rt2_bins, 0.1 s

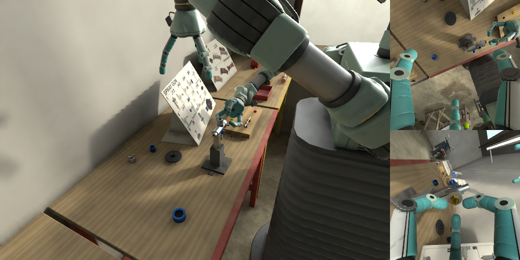R 455 -44 165, 7 100 1, 78 -6 62, 30, tips 0 -23 132, 21 11 132, -18 13 132. L 517 124 432, 0 0 -100, 0 -100 0, 142, tips 0 82 147, 71 -41 147, -71 -41 147. Base. Camera 242 695 644, 36 -74 -57, -92 -40 -6

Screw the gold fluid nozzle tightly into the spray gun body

0 128 128 128 128 128 128 201 128 128 128 128 128 128 127 127 128 128 128 128 128 128 128 0 128 128 128 128 128 128 128 128 128 128 128 128
